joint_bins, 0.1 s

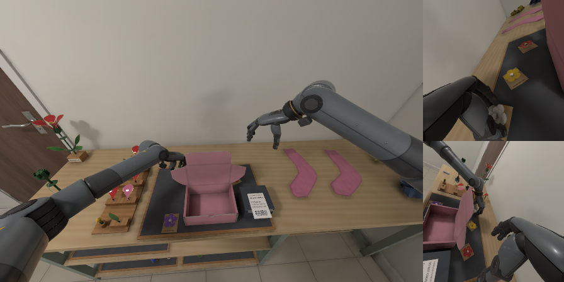R joints 43 76 -23 116 95 -72 -6, 554 -217 307, 0 0 -100, 61 79 0, 82, tips 17 -3 124, 28 95 125, 6 96 125, -17 96 121. L joints 47 47 -54 84 77 -48 -12, 651 143 46, -5 -4 -100, -66 75 0, 42, tips 17 -8 124, 25 -63 125, 6 -71 124, -14 -61 121. Torso joints 670. Base. Camera 138 -4 638, 79 -3 -61, -4 -100 0

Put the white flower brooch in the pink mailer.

127 119 121 123 123 131 117 173 128 127 128 128 130 128 128 130 128 128 128 128 124 139 134 140 138 123 119 73 128 128 128 128 128 128 128 128 128 128 128 128 128 128 128 128
